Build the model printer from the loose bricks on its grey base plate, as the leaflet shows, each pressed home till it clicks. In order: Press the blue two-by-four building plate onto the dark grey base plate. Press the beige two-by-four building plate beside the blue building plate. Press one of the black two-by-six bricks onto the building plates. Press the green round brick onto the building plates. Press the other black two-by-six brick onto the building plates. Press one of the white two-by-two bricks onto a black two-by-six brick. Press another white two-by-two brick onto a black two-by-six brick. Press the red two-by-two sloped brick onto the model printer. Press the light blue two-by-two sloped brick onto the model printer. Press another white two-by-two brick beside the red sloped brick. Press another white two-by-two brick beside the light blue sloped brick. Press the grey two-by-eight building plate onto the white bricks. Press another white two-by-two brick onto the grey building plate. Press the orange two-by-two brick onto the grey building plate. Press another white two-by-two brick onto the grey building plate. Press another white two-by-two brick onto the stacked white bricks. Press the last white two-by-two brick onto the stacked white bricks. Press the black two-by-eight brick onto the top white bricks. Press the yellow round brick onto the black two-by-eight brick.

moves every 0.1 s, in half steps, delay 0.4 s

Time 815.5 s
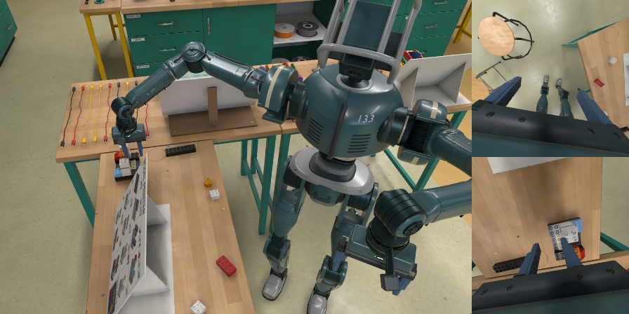C544 R419733495499600501403499478041e475648536 L572669339499600500410499543110e640628368

R610522473500498500500e518484514
R607524470
R605526464
R604530462500498497500
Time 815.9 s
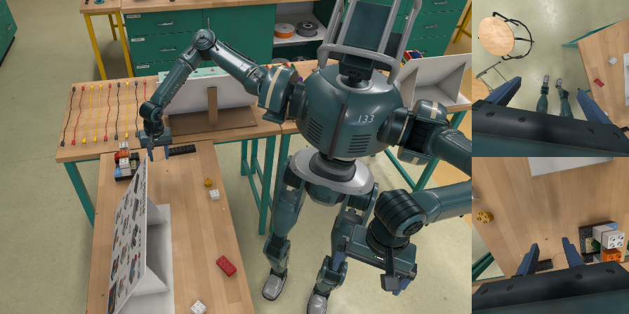C544 R440736492499600501403499477046e481644542 L572669339499600500410499543110e640628368

R603532458
R598534454e467532472
R589534449500500500500
R575534447
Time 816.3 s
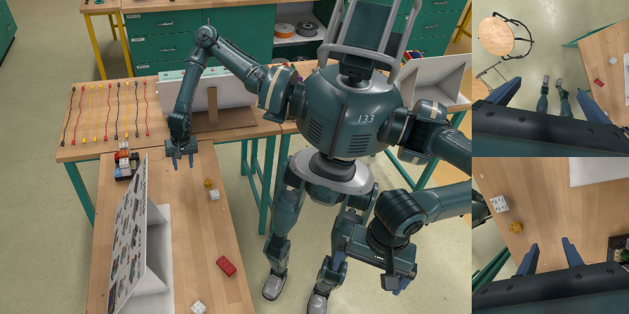C544 R463741485499600500403499476046e483641543 L572669339499600500410499543110e640628368

R557530453
R534524465
R514514479
R504506492
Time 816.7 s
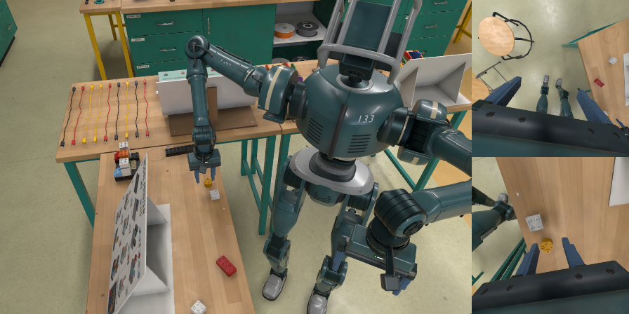C544 R483747475500600500403500475046e477647537 L572669339499600500410499543110e640628368

hold
hold
R500514500498496501500
R503530500498494501500
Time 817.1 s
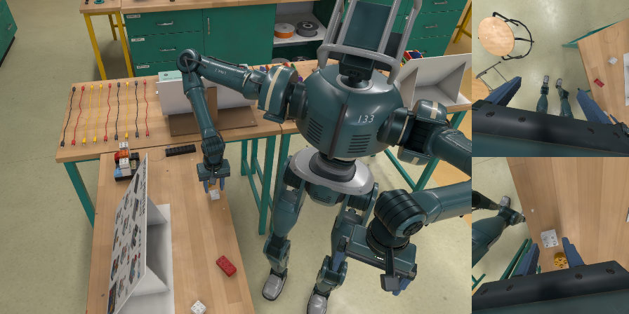C544 R489752469500600501403500475046e470655528 L572669339499600500410499543110e640628368

R503532500
R500524500
R499514498
R500508500
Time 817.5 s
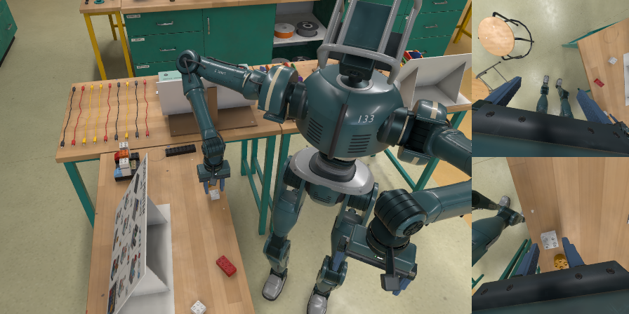C544 R490754469500600500404500474046e469655527 L572669339499600500410499543110e640628368

hold
hold
R500500500500500500460
R500500500500500500460
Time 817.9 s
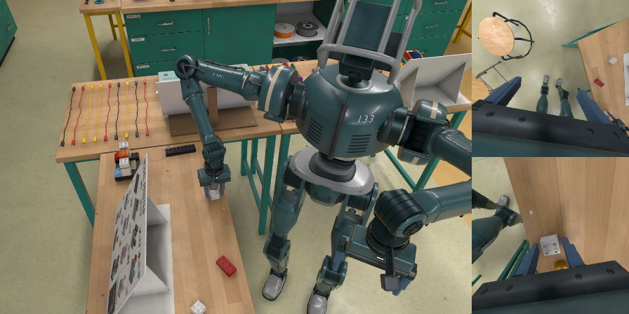C544 R490758469500600500404500473046e468657525 L572669339499600500410499543110e640628368

R500500500500500500460
hold
R500498500
R494484502
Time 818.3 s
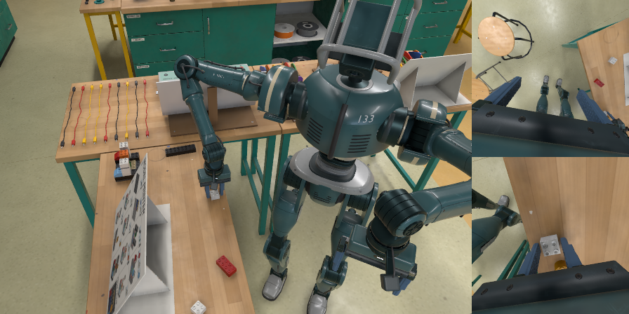C544 R490758469500600500404500473036e468658525 L572669339499600500410499543110e640628368

R483466508
R460448523
R436440535499502498500
R419442543e552450563
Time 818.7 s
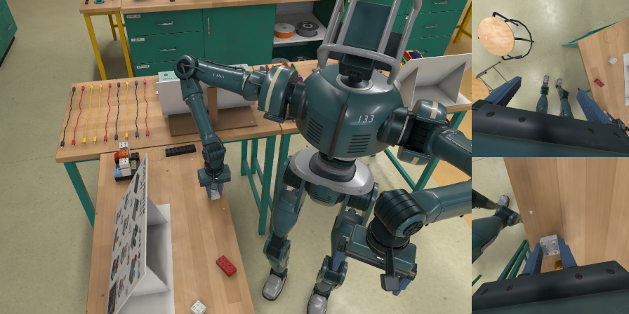C544 R490758469500600500404500473031e468657525 L572669339499600500410499543110e640628368

R412450546
R407458549
R405464551502502499500
R403468550
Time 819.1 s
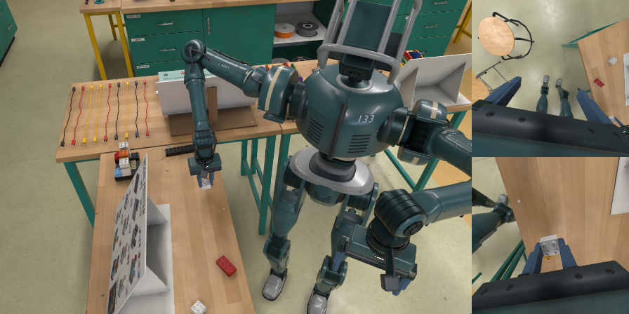C544 R479747474500600499404500474031e474649533 L572669339499600500410499543110e640628368

R403472550500500500500e514496512
R403474550498500501500e509504508
R403478550e500510503
R401480551500502500500e491512494
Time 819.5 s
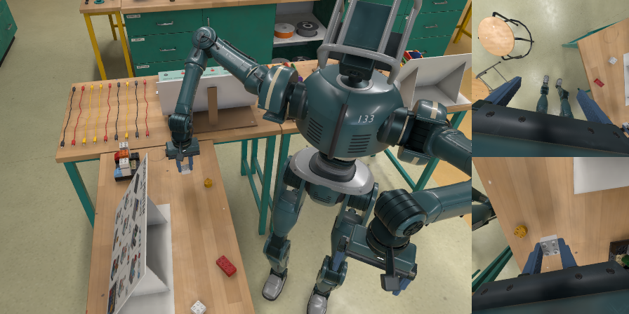C544 R457738486500600500403500475031e483641543 L572669339499600500410499543110e640628368

R401484551e484516489
R400488550e476522481
R400490550500502500500e472526476
R401494551
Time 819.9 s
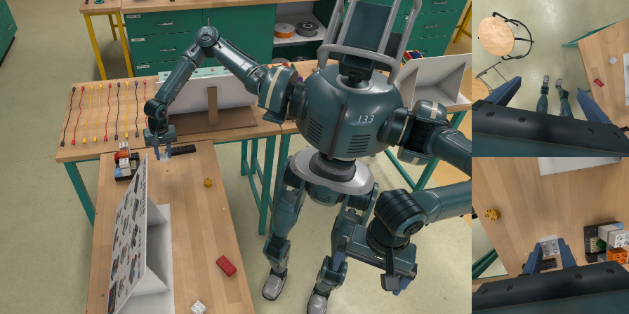C544 R436733496500600499403500476031e483643543 L572669339499600500410499543110e640628368

R403500550498502501500
R410508547
R421514541
R446518528
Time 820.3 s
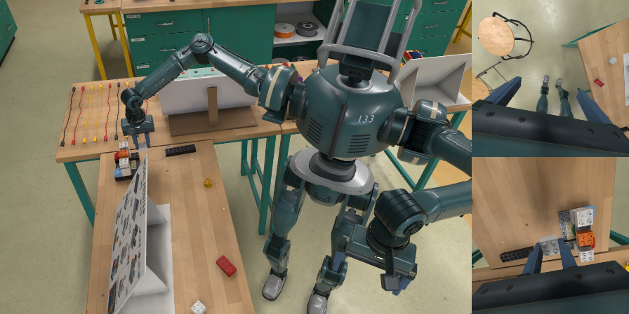C544 R417731506501600499403501477031e479646540 L572669339499600500410499543110e640628368

R469516516
R488510507
hold
hold
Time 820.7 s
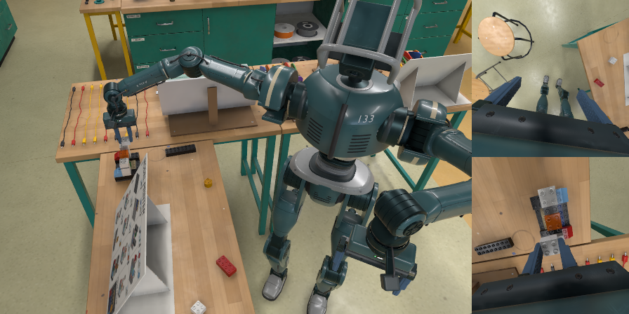C544 R398733516501600499403500477031e469655527 L572669339499600500410499543110e640628368

R498500501
hold
R500500500
hold
R500502500503502500500
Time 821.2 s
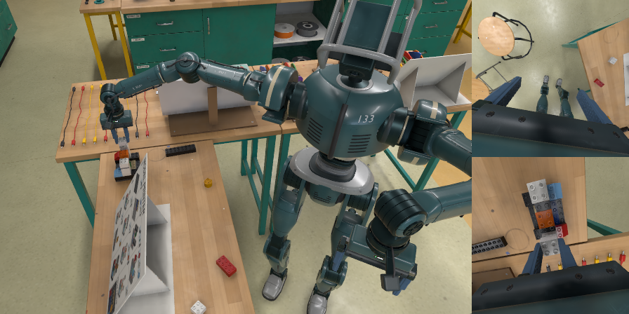C544 R397734516500600500403500477031e468657526 L572669339499600500410499543110e640628368

R500506500
R499506498503502500500
R500506500
R503504500
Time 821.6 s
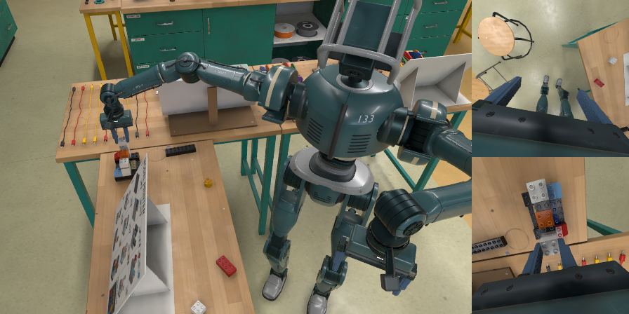C544 R397734517500600500403500477031e468657525 L572669339499600500410499543110e640628368

hold
R501500502
R497502502
R497510502
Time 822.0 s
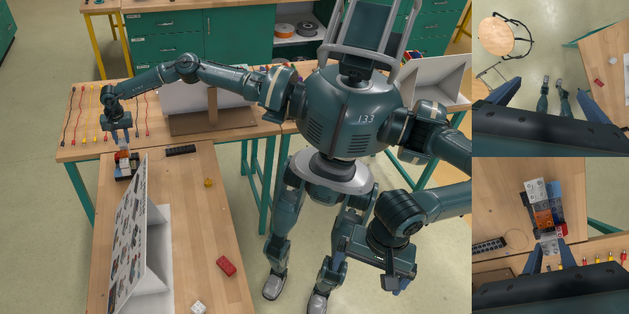C544 R397736517500600502402500479031e468657525 L572669339499600500410499543110e640628368

R499518498
R499524498
R499526498
R499524498
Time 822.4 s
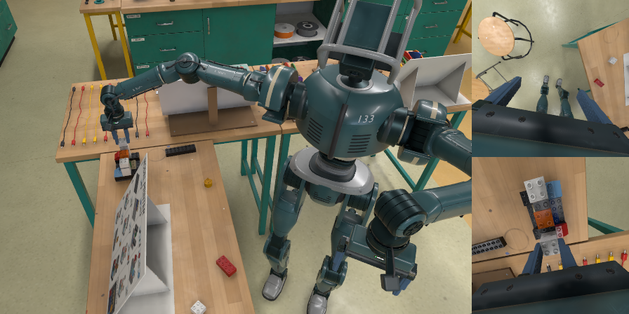C544 R397736517500600501402500479031e468657525 L572669339499600500410499543110e640628368

R499522498
R499512498
R500500500
R500498500
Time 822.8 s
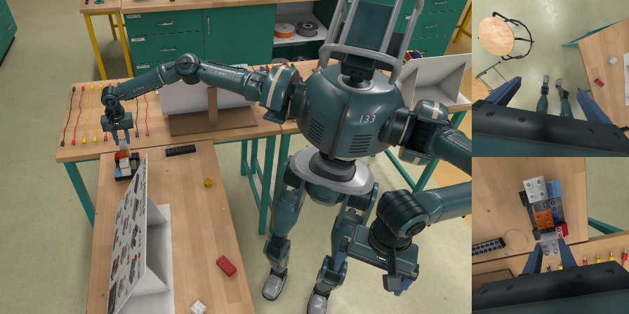C544 R397737517499600501402499479031e467657524 L573669339499600500410499543110e640628368

hold
R502498499
hold
hold
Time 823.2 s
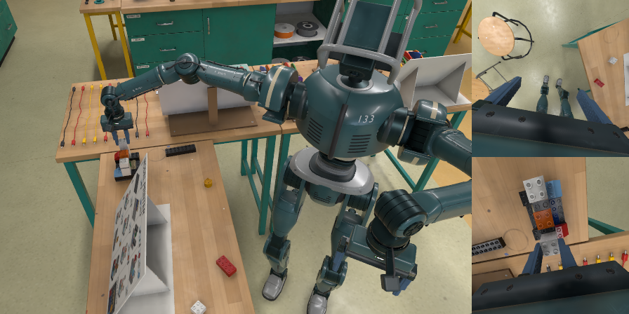C544 R397737517500600501402500479031e468657525 L572669339499600500410499543110e640628368

R500500500500500500510
hold
hold
hold
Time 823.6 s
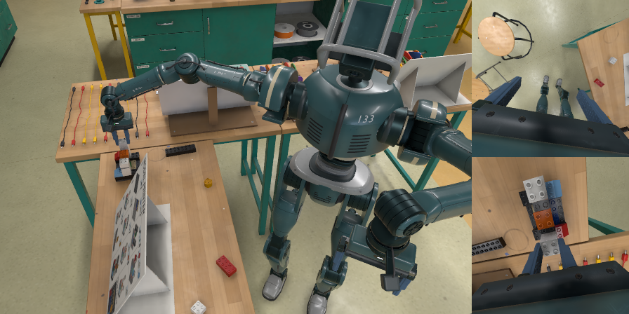C544 R397737517500600502402500478031e468657525 L572669339499600500410499543110e640628368

R500496500
R500480500
R507464500
R537454500500504500500
R569450499500510500500e555456577
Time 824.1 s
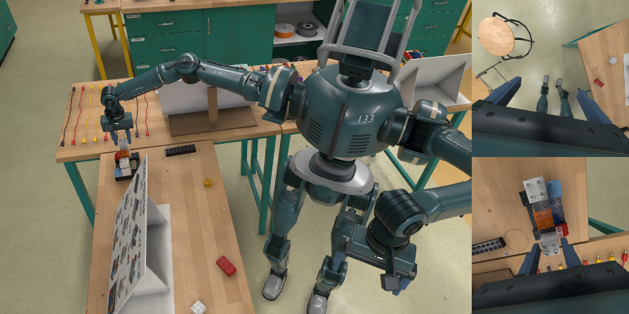C544 R397736517500600502402500479041e468657525 L572669339499600500410499543110e640628368

R587452490500514500500
R595460477500514500505
R599468461502514499500
R596474451499514498500
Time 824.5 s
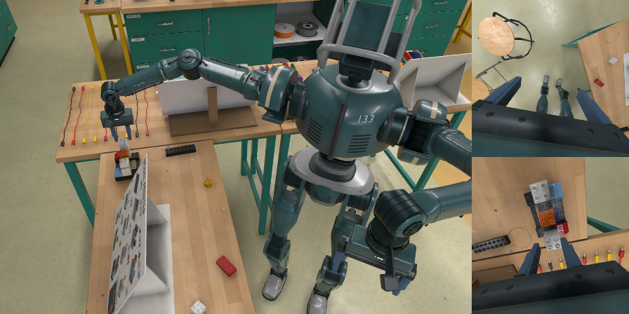C544 R400730516500600502402500479041e471653530 L572669339499600500410499543110e640628368

R591480442499514498500e536474525
R589484436500514497500e525484516
R586490428500514497500
R581494425500516500500
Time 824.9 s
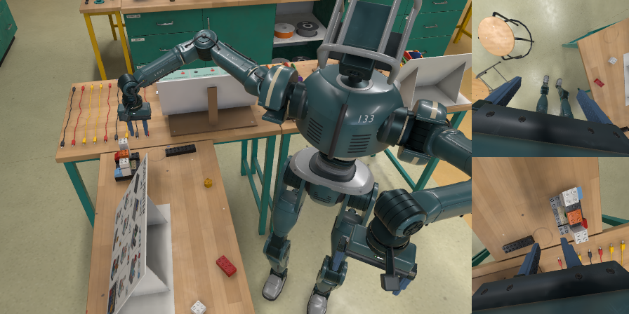C544 R419721512499600502401499489041e484643544 L572669339499600500410499543110e640628368

R577498420500516500500
R573498418499514498500
R570502413499514498500e470516480
R567504413499514498500e461526471
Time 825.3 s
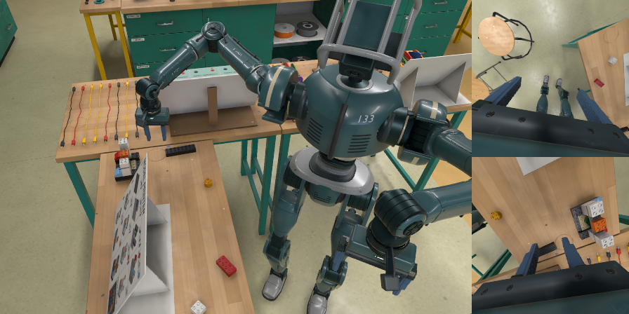C544 R440718497499600502400499501046e490638547 L572669339499600500410499543110e640628368

R562508409500514500500e450532460
R560510410500514500500e445540449
R558512407500514500500
R554512405499514498500
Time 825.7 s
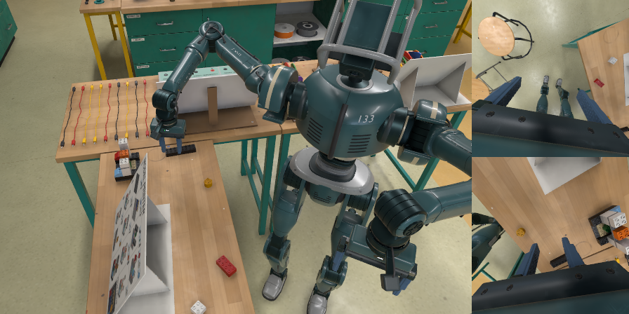C544 R453717481499600501401499510046e486639545 L572669339499600500410499543110e640628368

R551514405499516498500
R549516401500516500500
R546518401500514500500
R542520399498514501500
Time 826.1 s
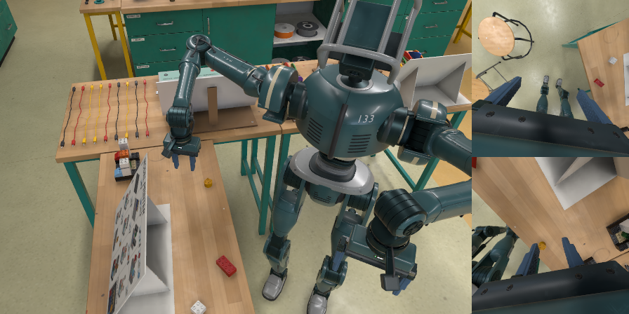C544 R466719462500600501402499520046e475647534 L572669339499600500410499543110e640628368

R539522399498514501500
R536524398498514501500
R532526399499514498500
R529526398499514498500
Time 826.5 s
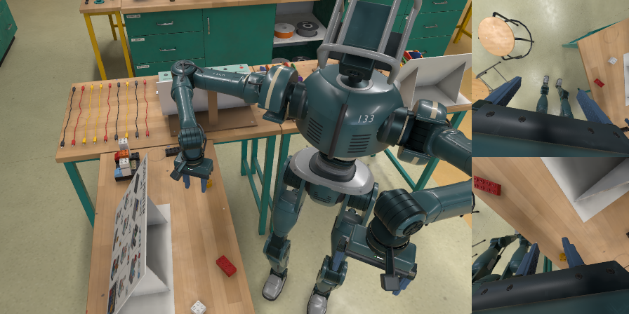C544 R477722441500600502405500530046e463661515 L572669339499600500410499543110e640628368

R525528396500514500500
R521532397498514501500
R515536396498514501500
R508536397498514501500
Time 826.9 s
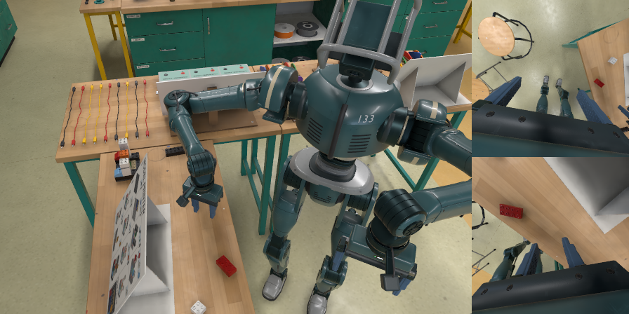C544 R485727420500600501408500540046e461675491 L572669339499600500410499543110e640628368

R501538397497514500500
R495542399497514500500
R484546402500514500500
R477548405498514501500
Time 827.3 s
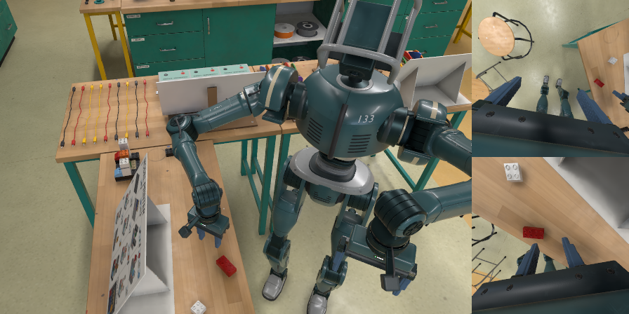C544 R489735395500600501414499550046e468684464 L572669339499600500410499543110e640628368

R468546417497512500500
R464542432497510500500
R471530454498508501500
R480518473
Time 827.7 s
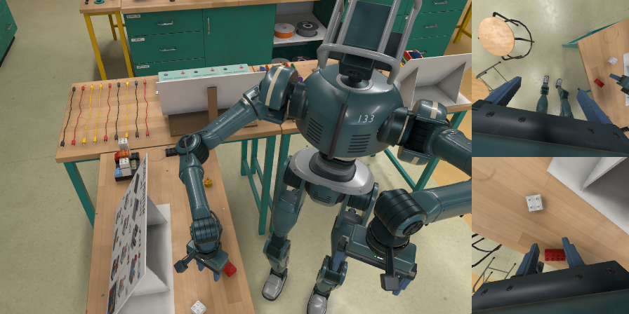C544 R488742377500600501419500558046e476686450 L572669339499600500410499543110e640628368

R486510488498502501500
hold
hold
hold
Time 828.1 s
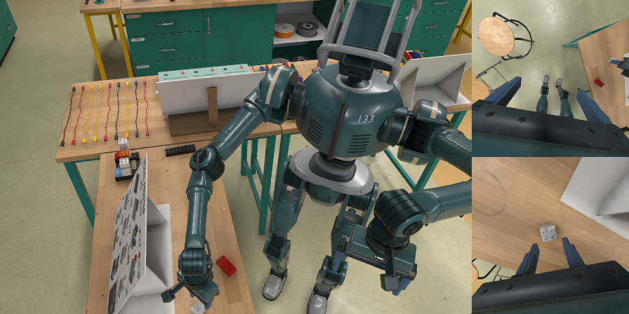C544 R482751361500600501424499565046e488685435 L572669339499600500410499543110e640628368

R500514500498498501500
R499528498497496500500
R499532498
R499524498
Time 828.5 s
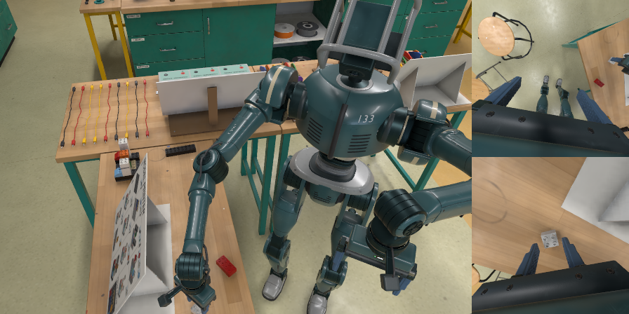C544 R481751361500600501424500565046e489685434 L572669339499600500410499543110e640628368

R500514500
R500508500
hold
hold
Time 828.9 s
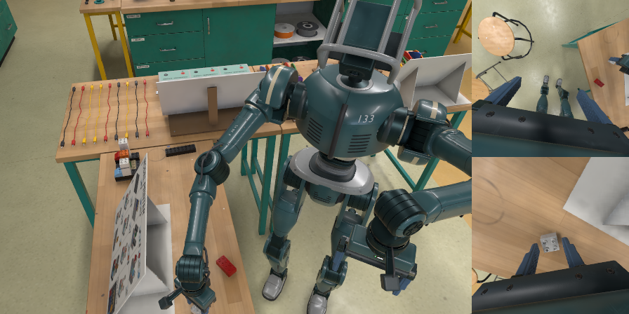C544 R481756360500600500423501564046e490687434 L572669339499600500410499543110e640628368

hold
R500500500500500500460
R500500500500500500460
R500500500500500500460
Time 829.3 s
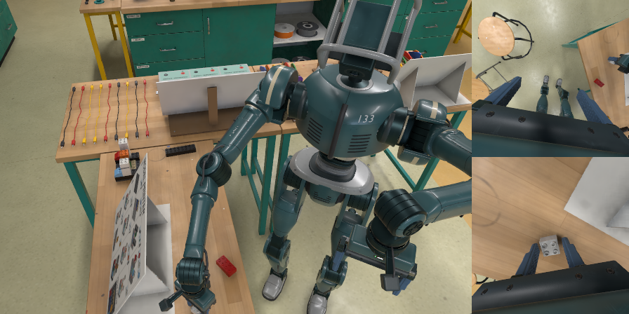C544 R480758360500600499423501564046e491688434 L572669339499600500410499543110e640628368

hold
R500500500500500500460
R500500500500500500466
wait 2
R505492504
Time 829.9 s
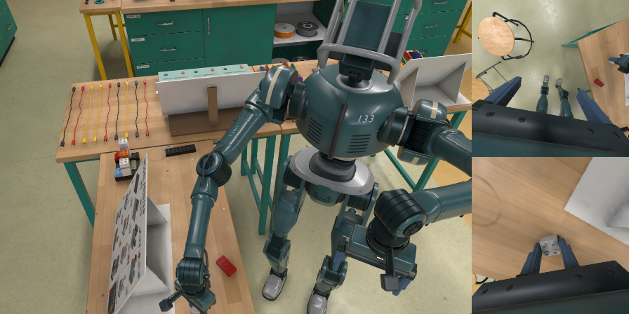C544 R480758360500600499423501564031e491688434 L572669339499600500410499543110e640628368

R508478511500502500500
R517460530500504500500
R528446551500508500500
R534438572501510502500
R529436586503510500500
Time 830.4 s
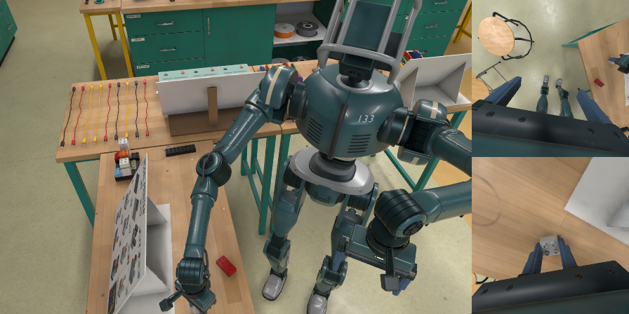C544 R481758360500600499423501564031e490688434 L572669339499600500410499543110e640628368

R521436592502510499500
R512440596502512499500
R504442599502512499500
R497446602502512499500
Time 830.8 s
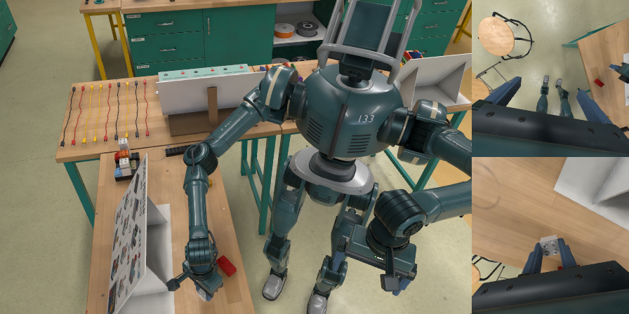C544 R487746372499600499427500568031e476687450 L572669339499600500410499543110e640628368

R488450604503512500500
R482454603503510500500
R476458605502510499500
R471462604502512499500
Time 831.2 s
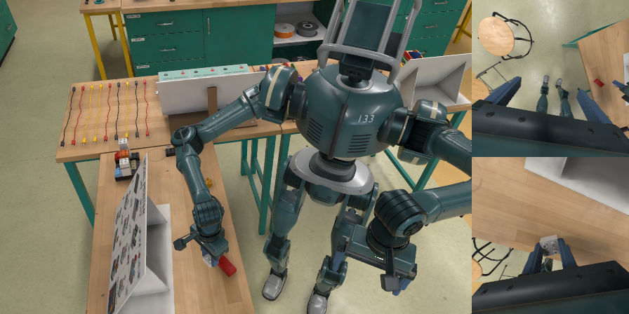C544 R490735390500600498432501573031e468684463 L572669339499600500410499543110e640628368

R465464604502512499500
R459468603502510499500
R455470601502510499500
R453474600502512499500
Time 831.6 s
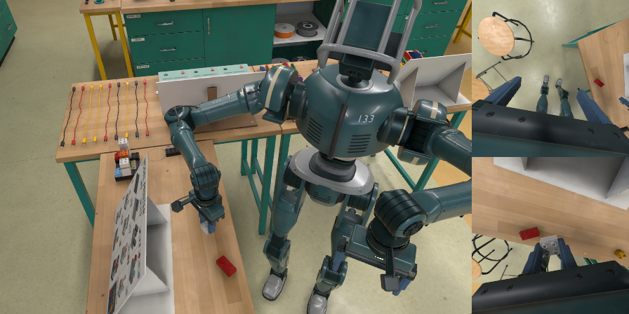C544 R486724415500600499439501579031e461676489 L572669339499600500410499543110e640628368

R449476598500512500500
R443480597500510500500
R439484595500510500500e553432591
R435490593502512499500
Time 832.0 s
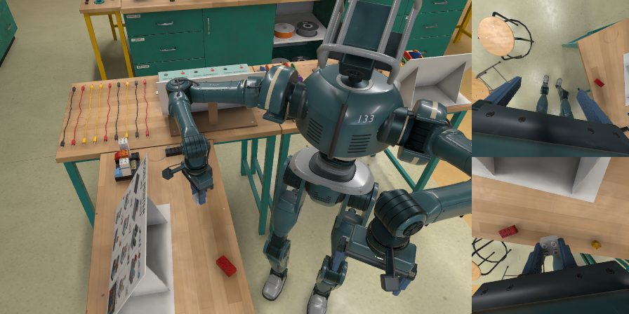C544 R478718433500600499444501583031e462666507 L572669339499600500410499543110e640628368

R431492589500512500500
R427496587501510502500
R423502585501510502500
R420508580500512500500
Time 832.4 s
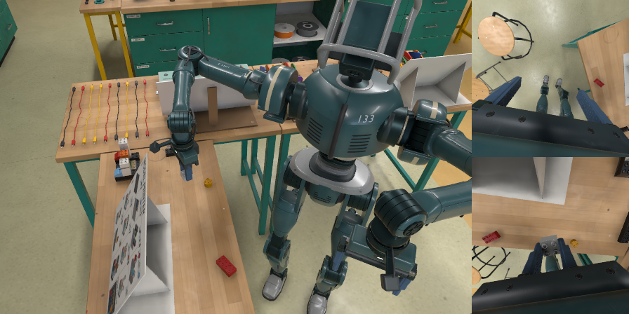C544 R465713456500600499452501588031e474647533 L572669339499600500410499543110e640628368

R415512573500512500500
R412518566500510500500e500508503
R410526560500510500500
R405532551500512500500
